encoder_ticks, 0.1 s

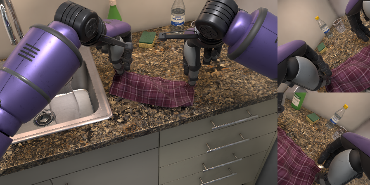R joints 51 14 -50 93 14 -99 62, 847 -127 78, -2 0 -100, 96 -29 -2, 33, tips 27 53 218, 42 111 219, 11 112 219, -17 71 116, -37 68 104. L joints 54 23 -47 87 41 -66 15, 923 116 111, 13 -7 -99, -86 49 -14, 0, tips 26 -69 219, 42 -90 219, 12 -90 219, -18 -75 98, -39 -73 89. Torso joints 587. Camera 113 202 713, 73 -13 -67, -21 -98 -4
2634,2212,1476,3109,2210,916,2759,33,27,53,218,42,111,219,11,112,219,-17,71,116,-37,68,104,2665,2306,1509,3041,2511,1297,2220,0,26,-69,219,42,-90,219,12,-90,219,-18,-75,98,-39,-73,89,587

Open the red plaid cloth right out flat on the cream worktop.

2636,2207,1477,3109,2212,910,2759,33,27,53,218,42,111,219,11,111,219,-17,71,116,-37,69,104,2660,2326,1514,3069,2516,1302,2228,0,28,-90,212,39,-80,216,10,-81,215,-18,-76,98,-38,-73,89,586
